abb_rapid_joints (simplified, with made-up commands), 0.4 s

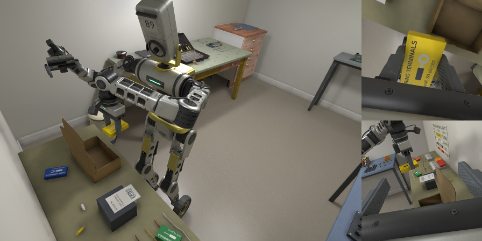R joints 27 53 17 108 -53 77 -34, 404 -260 408, 32 94 -7, 95 -32 -3, 110. L joints 105 25 -83 93 -75 102 71, 429 72 289, 0 0 -100, 0 -100 0, 51. Torso joints 451. Base. Camera 816 647 843, -66 -45 -60, -61 79 8
T_ROB_R: MoveAbsJ [26.9,52.9,16.9,107.9,-52.9,77.3,-34.2], v10, fine, tool0;
T_ROB_R: g_MoveTo 110.0;
T_ROB_L: MoveAbsJ [105.5,24.9,-83.1,93.1,-75.1,102.4,70.9], v10, fine, tool0;
T_ROB_L: g_MoveTo 50.7;
Set_torso [450.8];
Set_base [0.0,0.0,0.0];

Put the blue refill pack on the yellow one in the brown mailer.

T_ROB_R: MoveAbsJ [26.7,52.9,17.2,107.9,-52.8,77.3,-34.2], v300, fine, tool0;
T_ROB_L: MoveAbsJ [105.5,24.8,-83.1,93.1,-75.1,102.5,70.9], v300, fine, tool0;
T_ROB_L: g_MoveTo 46.2;
Set_base [-0.1,0.0,11.4];
